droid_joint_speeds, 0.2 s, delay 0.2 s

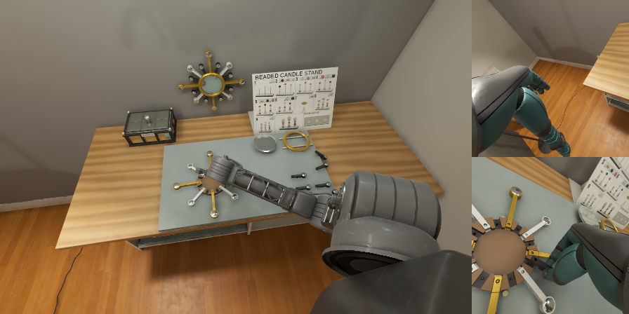R joints -11 22 7 109 -7 -100 80, 373 -455 55, -8 13 -99, 7 -99 -13, 0, tips 15 36 125, 16 57 125, 6 44 65, -10 41 58. L joints 77 37 -58 111 53 -100 60, 548 119 442, 0 0 -100, -100 0 0, 96, tips 15 12 123, 21 -106 124, 4 -106 125, -13 -107 122. Torso joints 540. Base. Head -68 54. Camera 188 -68 815, 22 -55 -81, -93 -38 0

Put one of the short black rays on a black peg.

[0.01, 0.04, -0.05, -0.12, 0.09, 0.14, -0.15, 1.00, 0.000, 0.000, 0.000, 0.000, 0.000, 0.000, 0.000, 0.000, 0.000, 0.000, 0.000, 0.000, 0.00, 0.00, 0.00, 0.00, 0.00, 0.00, 0.00, 0.00, 0.000, 0.000, 0.000, 0.000, 0.000, 0.000, 0.000, 0.000, 0.000, 0.000, 0.000, 0.000, 0.000, 0.000, 0.000, 0.00, 0.00, 0.00]
